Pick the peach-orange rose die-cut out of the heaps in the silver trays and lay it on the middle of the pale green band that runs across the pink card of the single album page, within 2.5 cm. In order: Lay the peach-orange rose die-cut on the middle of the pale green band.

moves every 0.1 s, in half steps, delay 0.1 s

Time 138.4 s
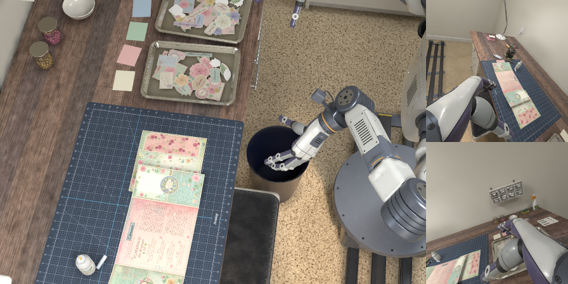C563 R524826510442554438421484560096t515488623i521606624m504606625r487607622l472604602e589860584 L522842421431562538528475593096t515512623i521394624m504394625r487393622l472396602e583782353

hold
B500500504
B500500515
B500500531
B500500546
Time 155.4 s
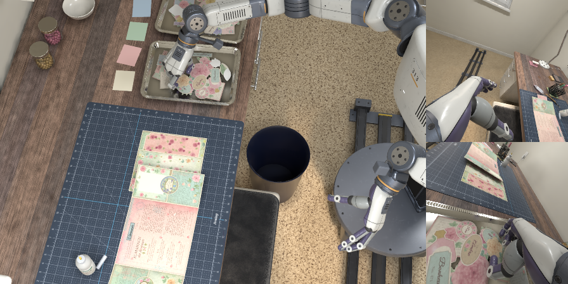C563 R454916513500600500441500419030t516516607i516578608m506544574r490540566l478540559e545864553 L556842367421562500481475595096t515512623i521394624m504394625r487393622l472396602e642782336

R502516500
R502516500
R500510500
hold
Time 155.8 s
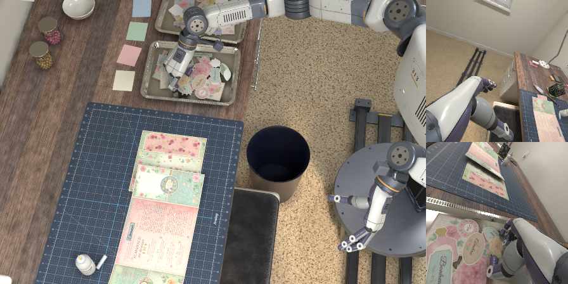C563 R454919514500600500442500419030t516516607i516578607m506544574r490540566l478540559e545865552 L556842367421562500481475595096t515512623i521394624m504394625r487393622l472396602e642782336

hold
hold
hold
Rt501503499i501495500
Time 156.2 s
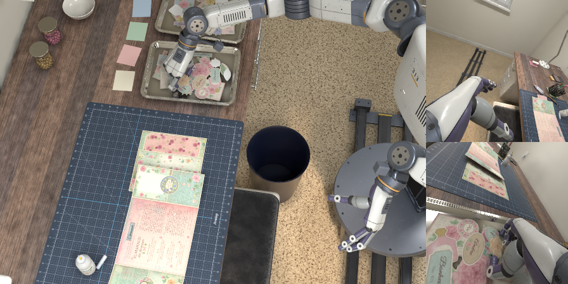C563 R454919513500600500441500419030t516516607i516578607m506544574r490540566l478540559e545865552 L556842367421562500481475595096t515512623i521394624m504394625r487393622l472396602e642782336

Rt501504499
Ri500498500
Rm500500499r500500499l500500499
Rm500500497r500501498l500500498
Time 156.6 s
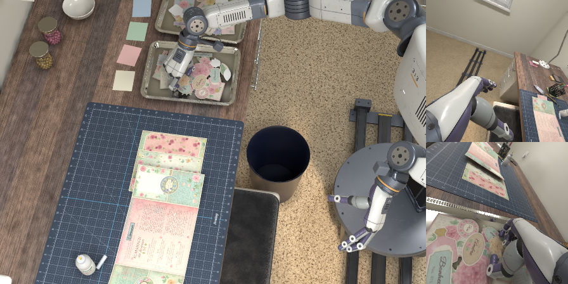C563 R454919513500600500442500419026t517518606i516576607m506544574r490540566l478540559e545865552 L556842367421562500481475595096t515512623i521394624m504394625r487393622l472396602e642782336

Rt500502500
Ri500499500m500500497r500501498l501500498
hold
hold
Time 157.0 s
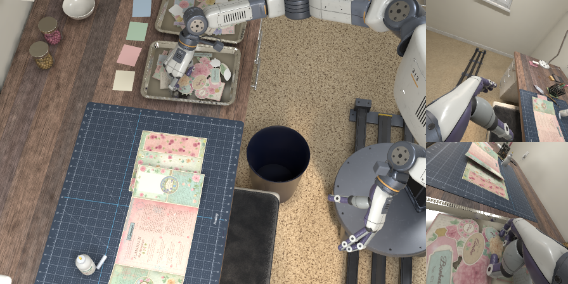C563 R454919513500600500442500419026t516519607i516576607m506544571r490541564l479540557e545865552 L556842367421562500481475595096t515512623i521394624m504394625r487393622l472396602e642782336

R500500502
R500498502t500501500
R500496500m500500501e501490506
R500492500
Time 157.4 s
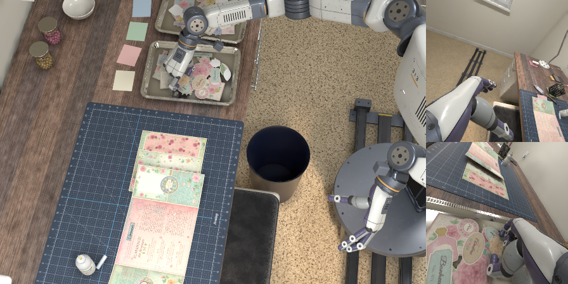C563 R454919514500600500442500419026t516519607i516576607m506544570r491541563l479540557e545865553 L556842367421562500481475595096t515512623i521394624m504394625r487393622l472396602e642782336

R500488500l500500501
R500484498
R498480500
R498478500r499499501
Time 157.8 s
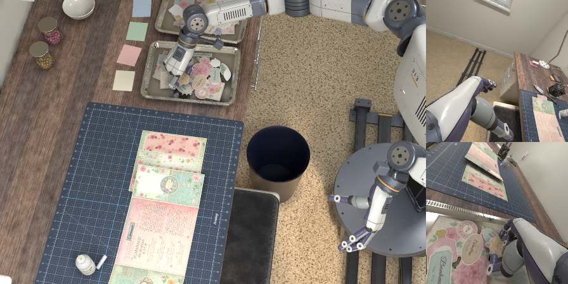C563 R454916514500600500441500419026t516519607i516576607m506544571r491541563l479540557e545863553 L556842367421562500481475595096t515512623i521394624m504394625r487393622l472396602e642782336

R500486500m500500501
hold
hold
R500500500
R500498498500502500500
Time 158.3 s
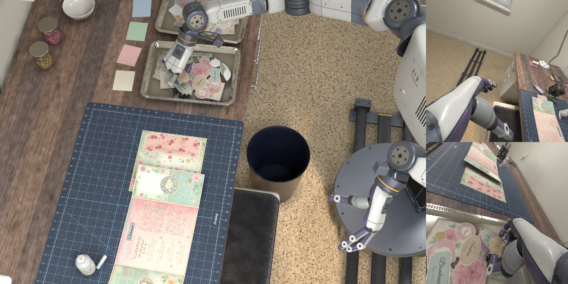C563 R454914514500600500442500419026t516519607i516576607m506544572r490540564l479540558e545862554 L556842367421562500481475595096t515512623i521394624m504394625r487393622l472396602e642782336

R503484492498508502500
R506468483495514505500
R508456467493520509500
R508452451493526511500
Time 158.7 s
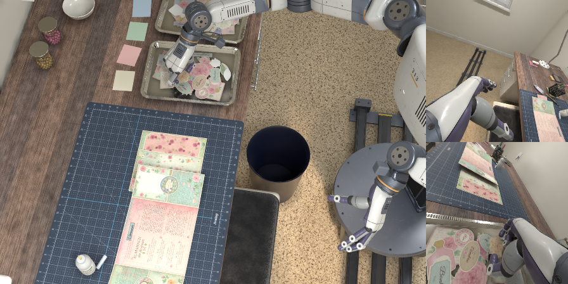C563 R455910511497600498436497423026t516519607i516576607m506544572r490540564l479540558e546862556 L556842367421562500481475595096t515512623i521394624m504394625r487393622l472396602e642782336

R507456440493530511500
R504464436493530511500
R500472430491530511500
R499480425491532509500
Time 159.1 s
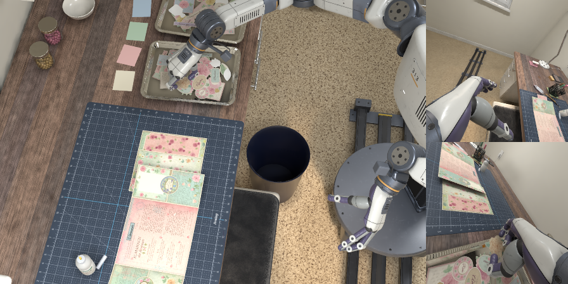C563 R455901498488599494422487439026t516519607i516576607m506544572r490540564l479540558e549861560 L556842367421562500481475595096t515512623i521394624m504394625r487393622l472396602e642782336

R497488423491532507500
R493490419493532507500
R492496416493532507500
R490502414493534505500
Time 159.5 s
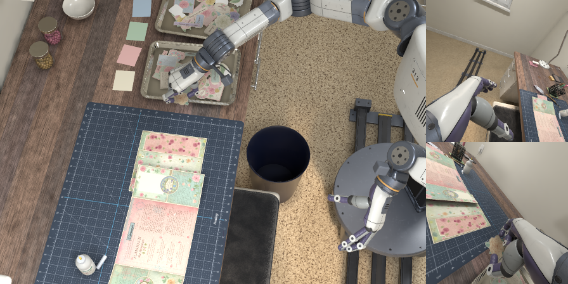C563 R454898482481598492411479459026t516519607i516576607m506544572r490540564l479540558e546864554 L556842367421562500481475595096t515512623i521394624m504394625r487393622l472396602e642782336

R488510414494534501500
R486516412496534500500
R482524411498532496500e468514398
R480532413499532490500
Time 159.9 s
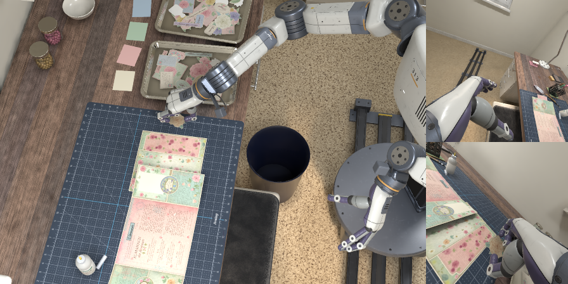C563 R452900464479597493404478482026t516519607i516576607m506544572r490540564l479540558e540871538 L556842367421562500481475595096t515512623i521394624m504394625r487393622l472396602e642782336

R477538421502528486500
R478542433504524482500
R481534453506516485500
R489526471506510487500
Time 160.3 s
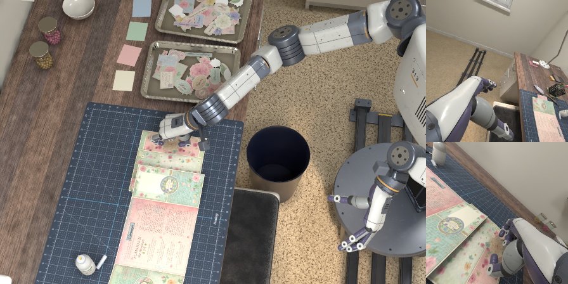C563 R448908449489599498401489501026t516519607i516576607m506544572r490540564l479540558e535870514 L556842367421562500481475595096t515512623i521394624m504394625r487393622l472396602e642782336

R495514487
R498504496502502498500
hold
hold
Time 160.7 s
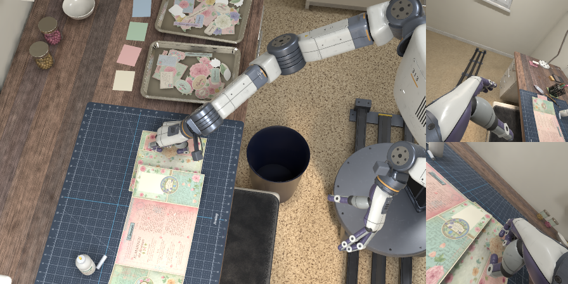C563 R447911446493600501400493504026t516519607i516576607m506544572r490540564l479540558e534868505 L556842367421562500481475595096t515512623i521394624m504394625r487393622l472396602e642782336

R497512494499500492500
R493524487498500486500
R494528485499500490500
R497522490500500496500
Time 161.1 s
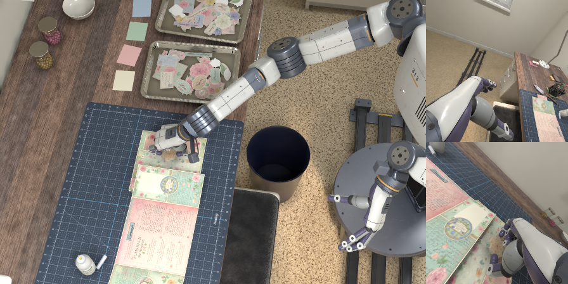C563 R446914444499600500400499504026t516519607i516576607m506544572r490540564l479540558e534867501 L556842367421562500481475595096t515512623i521394624m504394625r487393622l472396602e642782336

R499516490
R497510488
R498508486
R498506486
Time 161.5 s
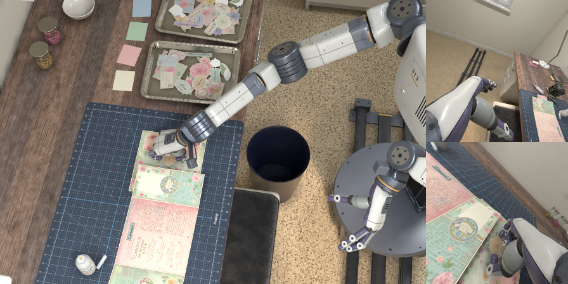C563 R446917442500600500400500504026t516519607i516576607m506544572r490540564l479540558e534866496 L556842367421562500481475595096t515512623i521394624m504394625r487393622l472396602e642782336

R499504490
R498502496
R500502500
hold
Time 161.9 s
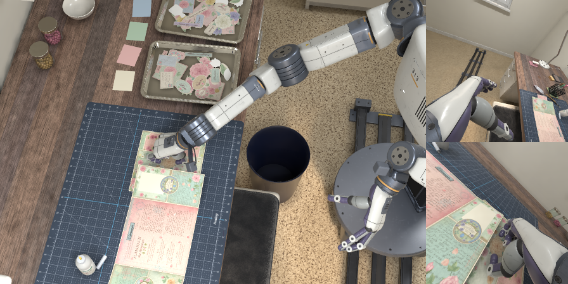C563 R446918440500600500400500504026t516519607i516576607m506544572r490540564l479540558e534866493 L556842367421562500481475595096t515512623i521394624m504394625r487393622l472396602e642782336

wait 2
Ri500499500
Rt500499500i500499500
Rt499498501i500502500
Rt499497501i499504502
hold
Rt500498501
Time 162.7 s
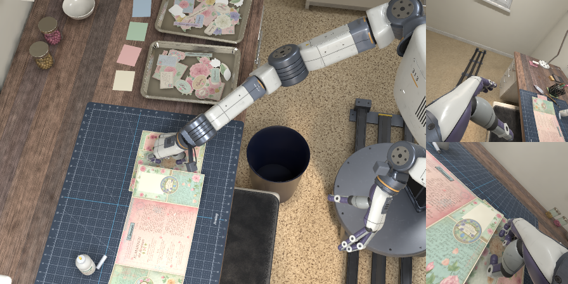C563 R446918440500600500400500504028t516517607i516577608m506544572r490540564l479540558e534866493 L556842367421562500481475595096t515512623i521394624m504394625r487393622l472396602e642782336

hold
hold
R500500500t499497503i499505505
R500496500
R498494502t499495505i499508508m500500501r500500501l500500501
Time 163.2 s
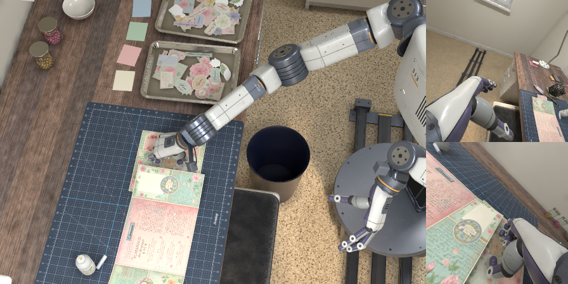C563 R446917440499600500400499504033t515514610i515580611m506544572r490540564l479540558e534866494 L556842367421562500481475595096t515512623i521394624m504394625r487393622l472396602e642782336

R498494502t500498503i500508506
R500490504t500497505i500509508m500500502r500500501l500500501
R499486506i500507505r500500501
R503470510498500504500t500495508i501510507l501500501
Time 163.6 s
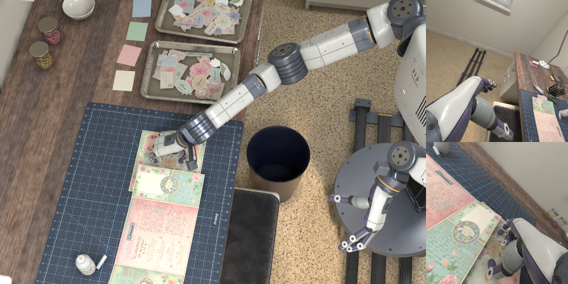C563 R446915441499600500400499504042t515510615i515589621m506544574r490540565l478539559e534865494 L556842367421562500481475595096t515512623i521394624m504394625r487393622l472396602e642782336

R512446518495500511500t498491508i501505504
R527428527492500517500t501492506i500501502e500516589
R547418528489500523500t500495502e506518601
R564418522489500527500t502498501
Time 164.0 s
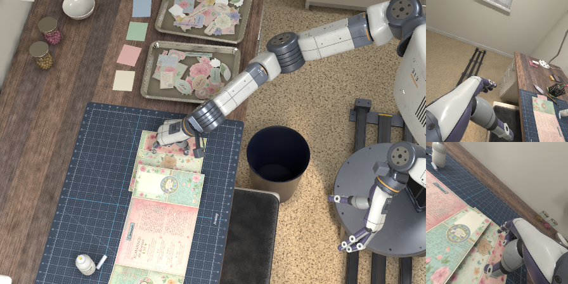C563 R451901445487599495401488504054t515500624i515595625m506544574r490540566l479539559e534868511 L556842367421562501481475595096t515512623i521394624m504394625r487393622l472396602e642782336

R579424513489500527500t500499500i500499500
R576436507489500523500
R564454504492500519500
R540474501495500511500
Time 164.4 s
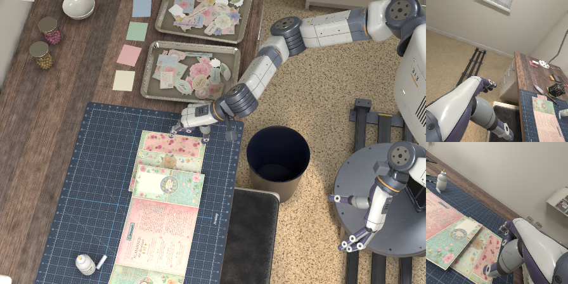C563 R464888447471595488404472506054t515499624i515594625m506544574r490540566l479539559e537872523 L556842367421562501481475595096t515512623i521394624m504394625r487393622l472396602e642782336

R518490498
hold
hold
R500500500
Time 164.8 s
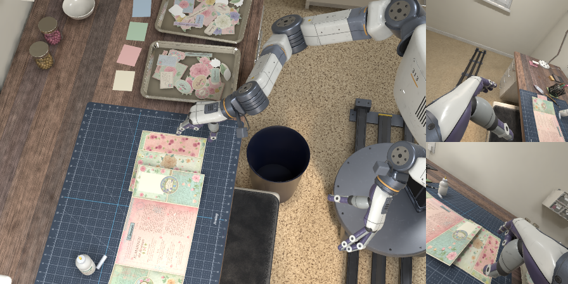C563 R467886447468594486405469506054t515499624i515594625m506544574r490540566l479539560e538873526 L556842367421562500481475595096t515512623i521394624m504394625r487393622l472396602e642782336

hold
hold
hold
hold
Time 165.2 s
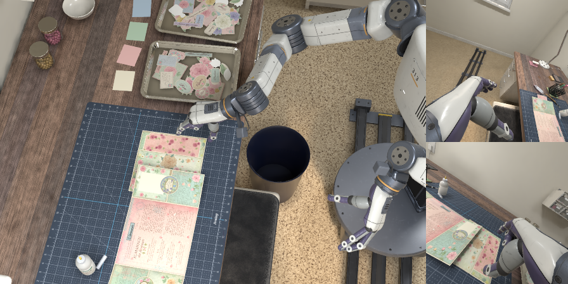C563 R467886447469594486405469506054t515499624i515594625m506544574r490540566l479539559e538873526 L556842367421562500481475595096t515512623i521394624m504394625r487393622l472396602e642782336

hold
hold
hold
hold
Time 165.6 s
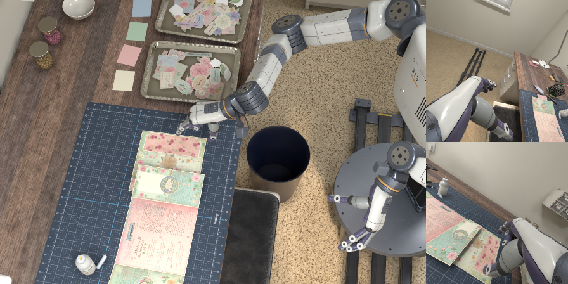C563 R467886447469594486405469506054t515499624i515594625m506544574r490540566l479539559e538873526 L556842367421562500481475595096t515512623i521394624m504394625r487393622l472396602e642782336

done
